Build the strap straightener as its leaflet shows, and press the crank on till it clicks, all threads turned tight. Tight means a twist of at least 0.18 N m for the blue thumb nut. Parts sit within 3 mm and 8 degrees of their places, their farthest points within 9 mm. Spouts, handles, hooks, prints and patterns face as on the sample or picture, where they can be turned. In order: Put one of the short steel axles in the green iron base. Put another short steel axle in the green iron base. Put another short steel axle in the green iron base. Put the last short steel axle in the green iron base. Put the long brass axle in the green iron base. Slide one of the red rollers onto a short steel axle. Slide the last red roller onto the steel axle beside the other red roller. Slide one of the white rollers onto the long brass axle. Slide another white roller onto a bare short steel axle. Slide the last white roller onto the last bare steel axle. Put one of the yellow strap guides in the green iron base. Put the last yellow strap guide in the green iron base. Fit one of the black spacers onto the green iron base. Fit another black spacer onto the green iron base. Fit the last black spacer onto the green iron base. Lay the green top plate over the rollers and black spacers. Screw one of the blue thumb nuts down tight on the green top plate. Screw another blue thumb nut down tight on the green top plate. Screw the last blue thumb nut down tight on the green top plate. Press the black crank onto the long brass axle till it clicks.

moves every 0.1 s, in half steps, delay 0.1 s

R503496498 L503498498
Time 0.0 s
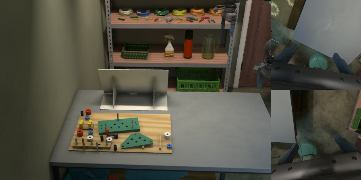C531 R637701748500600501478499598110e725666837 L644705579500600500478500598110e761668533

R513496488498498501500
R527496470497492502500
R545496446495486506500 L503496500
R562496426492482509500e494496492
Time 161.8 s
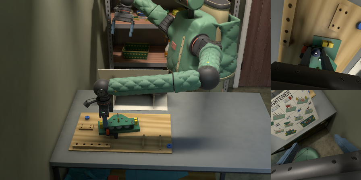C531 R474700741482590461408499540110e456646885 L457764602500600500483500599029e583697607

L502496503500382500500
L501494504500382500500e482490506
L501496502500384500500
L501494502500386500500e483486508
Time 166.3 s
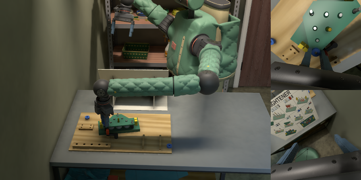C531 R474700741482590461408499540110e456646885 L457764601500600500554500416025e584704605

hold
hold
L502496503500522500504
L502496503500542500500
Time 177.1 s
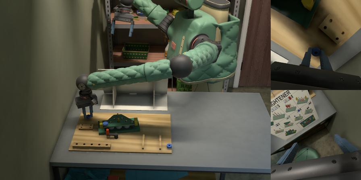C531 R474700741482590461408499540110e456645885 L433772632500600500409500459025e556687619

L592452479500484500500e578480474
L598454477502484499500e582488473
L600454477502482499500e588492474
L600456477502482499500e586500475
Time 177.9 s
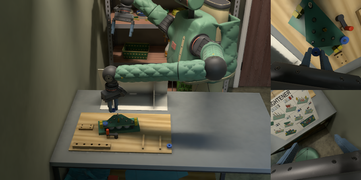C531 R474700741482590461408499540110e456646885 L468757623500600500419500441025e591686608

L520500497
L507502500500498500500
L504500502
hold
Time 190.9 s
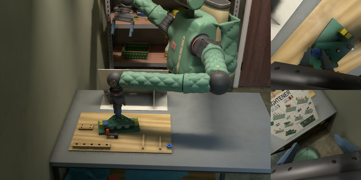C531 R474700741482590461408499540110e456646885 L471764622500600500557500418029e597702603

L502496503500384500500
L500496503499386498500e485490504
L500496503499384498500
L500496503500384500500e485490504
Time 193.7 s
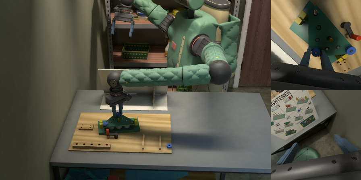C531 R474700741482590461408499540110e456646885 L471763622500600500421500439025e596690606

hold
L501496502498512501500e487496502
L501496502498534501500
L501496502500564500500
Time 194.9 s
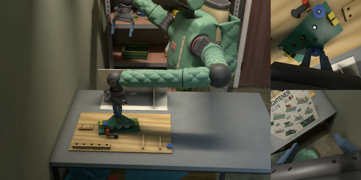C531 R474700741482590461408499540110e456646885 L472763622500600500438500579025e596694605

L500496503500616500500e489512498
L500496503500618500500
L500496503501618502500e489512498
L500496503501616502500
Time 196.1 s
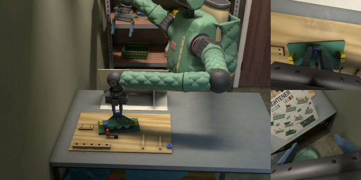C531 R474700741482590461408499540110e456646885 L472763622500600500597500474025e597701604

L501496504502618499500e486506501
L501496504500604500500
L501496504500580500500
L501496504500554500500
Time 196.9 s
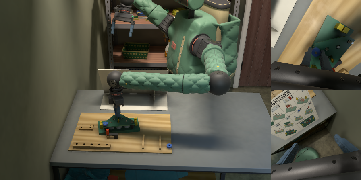C531 R474700741482590461408499540110e456646885 L471764622500600500535500406025e597703603

hold
hold
hold
L501496502500496500500
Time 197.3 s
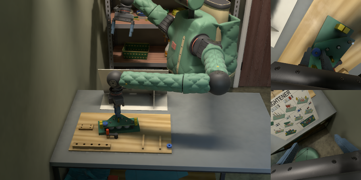C531 R474700741482590461408499540110e456646885 L471763622500600500535500406029e596703603

L501496502500476500500e491496502
L501496502500452500500
L501496502500420500500e490492503
L502498503500396500500
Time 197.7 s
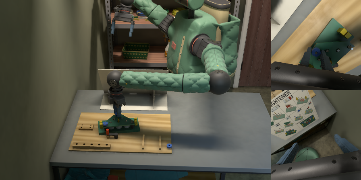C531 R474700741482590461408499540110e456646885 L471764622500600500563500422029e597702604

L501496502500386500500e490492503
L500496503500384500500
L500496503500382500500e487494502
L502498503500382500500
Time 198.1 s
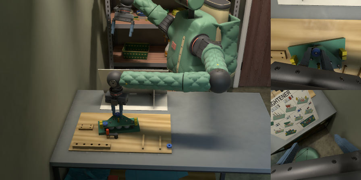C531 R474700741482590461408499540110e456646885 L471764622500600500600500494029e597700604

L501496502500384500500e490492503
L501496502499382498500
L500494503499382498500e485490504
L501496502500382500500
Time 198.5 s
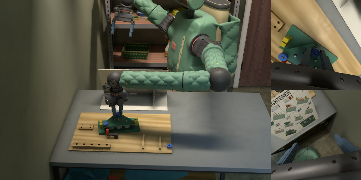C531 R474700741482590461408499540110e456646885 L471764622500600500579500562029e597699604

L501496502500384500500e490492503
L502498503500384500500
L501496504500382500500e486484505
L501496502500384500500
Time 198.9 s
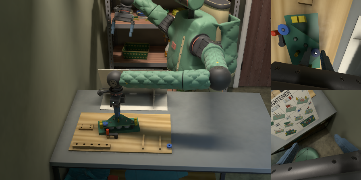C531 R474700741482590461408499540110e456646885 L472764622500600500507500600029e596697604

L501494502500384500500
L501496502500382500500e485492504
L501496502500382500500
L501494502500382500500e486486505
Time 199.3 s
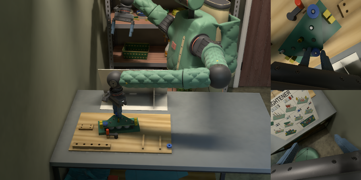C531 R474700741482590461408499540110e456646885 L471764622500600500431500572029e596695605

L502498503500384500500
L500496503500382500500e484488505
L501498504499384498500
L501494502499388498500e486486505
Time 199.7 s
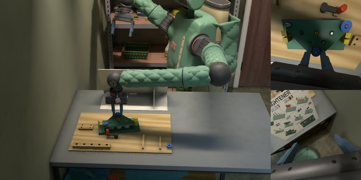C531 R474700741482590461408499540110e456646885 L471764622500600500400500497029e596692606

L501496502500408500500
L501496502498432501500
L502496503498462501500
hold
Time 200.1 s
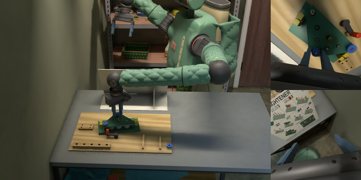C531 R474700741482590461408499540110e456646885 L472764622500600500419500441029e596690606

L500496503500498500500
L500496503500500500493
hold
hold
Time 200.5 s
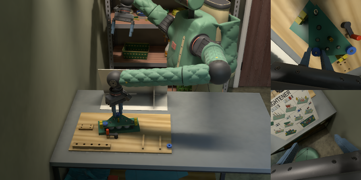C531 R474700741482590461408499540110e456646885 L471763622500600500421500439026e596690606

hold
L501496502500504500500
L501496502500524500500e487498502
L501496502500548500500
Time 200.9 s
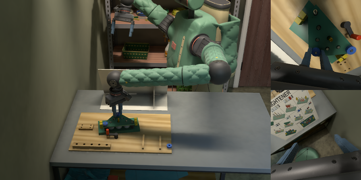C531 R474700741482590461408499540110e456646885 L471763622500600500419500441025e596690606

L501496502500580500500
L501496502500602500500e490514497
L501496502500612500500
L501496502500616500500e486514498
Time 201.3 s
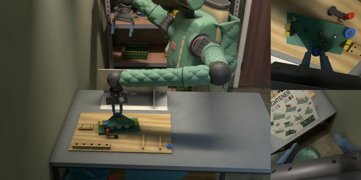C531 R474700741482590461408499540110e456646885 L472764622500600500400500497025e596692606

L500496503500618500500
L500496503500616500500e489512498
L500496503500616500500
L500496503500616500500e487510500
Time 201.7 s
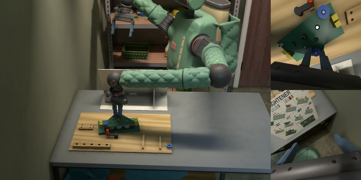C531 R474700741482590461408499540110e456646885 L472764622500600500438500578025e596695605

L500496503500618500500
L500496503500618500500e489512498
L501498504500618500500
L502498503500618500500e487508500
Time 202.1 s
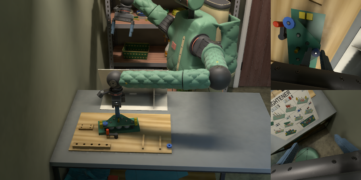C531 R474700741482590461408499540110e456646885 L471764622500600500505500600026e596697605

L502498503500620500500
L501498504500620500500e489514498
L500498503500618500500e489514498
L501498502500620500500
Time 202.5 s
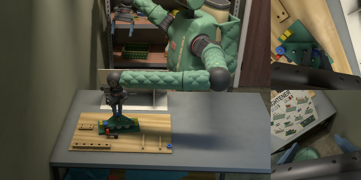C531 R474700741482590461408499540110e456646885 L471764622500600500583500556026e596699604

L501496502500622500500e487510500
L501498502500622500500
L500496503500620500500e490506500
L501498502500620500500
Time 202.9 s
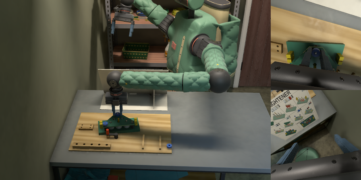C531 R474700741482590461408499540110e456646885 L472764622500600500599500485026e596701604

L500496503500618500500e490506500
L500496503500616500500
L500496503501598502500
L500496503501572502500e490508500
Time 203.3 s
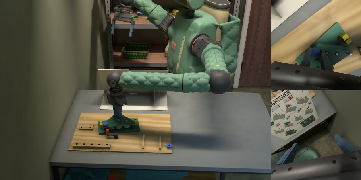C531 R474700741482590461408499540110e456646885 L472764622500600500552500415025e596703603

L501496504500542500500
hold
hold
hold
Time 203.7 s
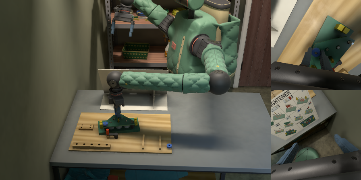C531 R474700741482590461408499540110e456646885 L472764622500600500536500407025e596702603

L501496504500516500492
L501496504500532500500
L500496503501540502500
L500496503501540502504
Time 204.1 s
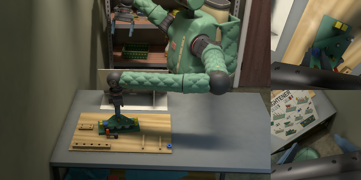C531 R474700741482590461408499540110e456646885 L472764622501600500523500403025e596703603

L501496504500526500500
hold
L501496504500506500500
hold
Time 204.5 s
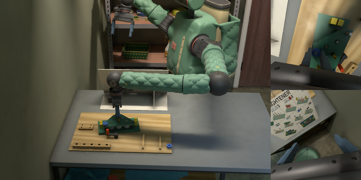C531 R474700741482590461408499540110e456646885 L472764622500600500509500400024e596704603

hold
hold
L501496504500502500510
L501496504500502500505
hold
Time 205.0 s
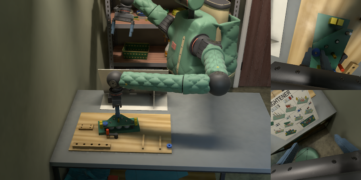C531 R474700741482590461408499540110e456646885 L472764622501600500508500400034e596704603

L501498502
hold
hold
L501484502500494500500e490490503
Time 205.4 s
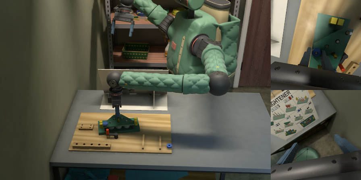C531 R474700741482590461408499540110e456646885 L472764622501600500508500400029e596704603

L501464502500482500500
L501446502498460501500
L504442499498434501500
L516452491500412500510e502482503
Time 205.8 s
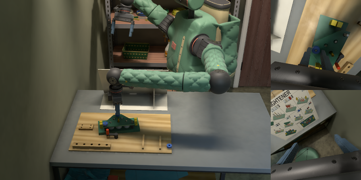C531 R474700741482590461408499540110e456646885 L472757622500600500527500404029e597701604

L533474478500402500500e520490500
L548492467500398500500e538502497
L554504462500396500500e544512495
L552508463500396500500e539514496
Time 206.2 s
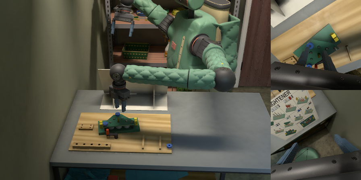C531 R474700741482590461408499540110e456646885 L477752617500600500577500437039e603699603

L550510463500392500500e540510497
L550510463500394500500e539510498
L551510464499394498500e539514498
L551510464499396498500e539516498
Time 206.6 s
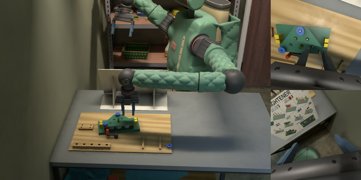C531 R474700741482590461408499540110e456646885 L489756608500600500599500516039e617702603

L552510463500394500500e540516500
L552510463500394500500e540518500
L551510464500396500500e536518501
L551510464500394500500e534514502
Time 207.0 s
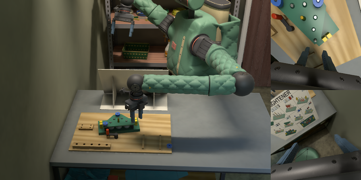C531 R474700741482590461408499540110e456646885 L498758601500600500568500573039e625705603

L551510462499394498500
L551508462499396498500
L551508464500396500500
L552510463500392500500
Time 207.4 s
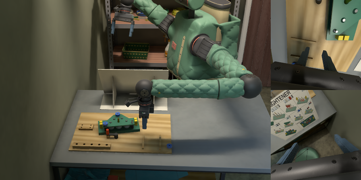C531 R474700741482590461408499540110e456646886 L508761593500600500501500600039e634709604

L551510464500396500500e532512506
L551510464500394500500
L551510464500394500500
L552510463500394500500
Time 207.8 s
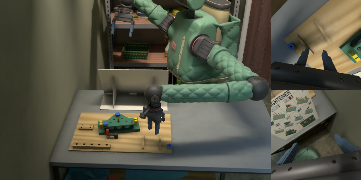C531 R474700741482590461408499540110e456646886 L519764585500600500432500573039e644714605

L551510462499394498500
L551512462499394498500
L551512464500394500500
L544514469500406500500
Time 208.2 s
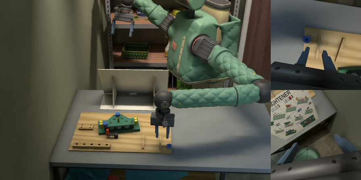C531 R474700741482590461408499540110e456646886 L529767577500600500400500507039e652719607

L530514480500430500500
L516512491497456500500
L508506497497474500500e498496501
L501502502500488500500e492490499
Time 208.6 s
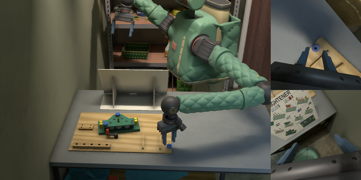C531 R474700741482590461408499540110e456646886 L536770572500600500411500455039e657722609

hold
hold
hold
L502508503
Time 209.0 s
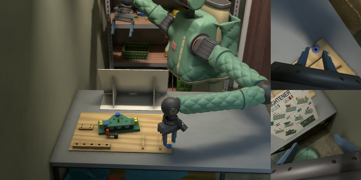C531 R474700741482590461408499540110e455646886 L536771572500600500413500450039e657721609

L502518503
L502520503
L501514502
L501508502
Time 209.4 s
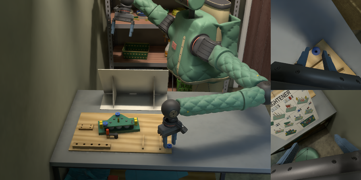C531 R474700741482590461408499540110e456646886 L537775572500600500413500450039e657722609

L501502502
hold
L500496503500500500482
hold
hold
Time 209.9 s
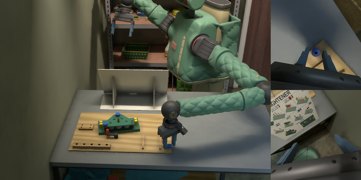C531 R474700741482590461408499540110e456646886 L536776572500600500413500450039e657722609

hold
L502496503
hold
L496488505
